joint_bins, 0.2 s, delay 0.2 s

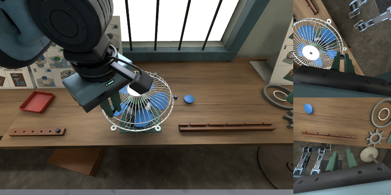R joints 144 76 -97 117 -77 102 23, 414 -386 996, 0 0 -100, 33 -94 0, 27. L joints 136 29 -87 121 108 -92 140, 376 80 993, 0 1 -100, -73 68 1, 13. Torso joints 366. Base. Head 0 52. Camera 204 0 1260, 62 0 -79, 0 -100 0

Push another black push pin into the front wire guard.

128 128 128 128 128 128 128 61 124 103 128 113 123 130 115 0 128 128 128 128 128 128
